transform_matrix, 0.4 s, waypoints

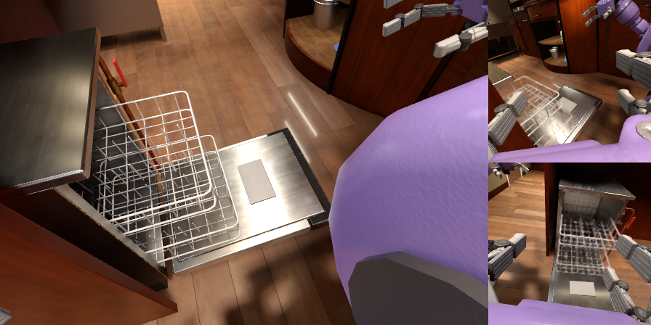R 598 -173 791, 4 94 -33, 100 -6 -6, 121. L 318 366 754, 68 -72 -14, -72 -69 6, 128. Camera 272 197 1011, 58 -14 -80, -29 -96 -4
right matrix: 0.081 0.996 0.035 0.598 0.324 -0.060 0.944 -0.173 0.943 -0.065 -0.327 0.791; gripper: 0.121
left matrix: 0.140 -0.724 0.675 0.318 -0.060 -0.687 -0.724 0.366 0.988 0.060 -0.139 0.754; gripper: 0.128

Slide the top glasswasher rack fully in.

right matrix: 0.091 0.993 0.071 0.610 0.386 -0.101 0.917 -0.112 0.918 -0.055 -0.393 0.730; gripper: 0.044
